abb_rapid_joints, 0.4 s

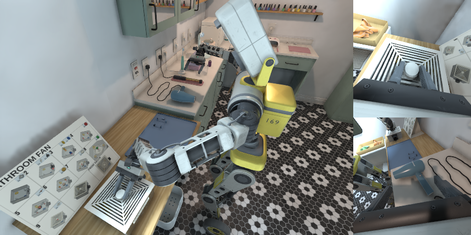R joints 73 72 -70 50 -42 100 -98, 441 -465 240, 14 81 -57, 98 -17 0, 110. L joints 87 55 -120 95 -136 99 139, 436 479 98, 5 83 -55, 100 -5 1, 39. Torso joints 457. Base. Camera 101 685 773, 29 -71 -64, -93 -38 0
T_ROB_R: MoveAbsJ [73.0,72.4,-70.4,50.0,-41.9,100.3,-98.2], vmax, fine, tool0;
T_ROB_R: g_MoveTo 110.0;
T_ROB_L: MoveAbsJ [86.8,54.6,-120.5,95.1,-136.3,98.5,139.5], vmax, fine, tool0;
T_ROB_L: g_MoveTo 38.9;
Set_torso [457.2];
Set_base [0.0,0.0,0.0];

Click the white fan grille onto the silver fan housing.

T_ROB_R: MoveAbsJ [73.0,72.4,-70.4,50.0,-41.9,100.4,-98.3], vmax, fine, tool0;
T_ROB_L: MoveAbsJ [87.3,55.4,-120.1,96.0,-135.9,98.3,138.5], vmax, fine, tool0;
T_ROB_L: g_MoveTo 0.0;
Set_base [-0.1,0.0,0.0];
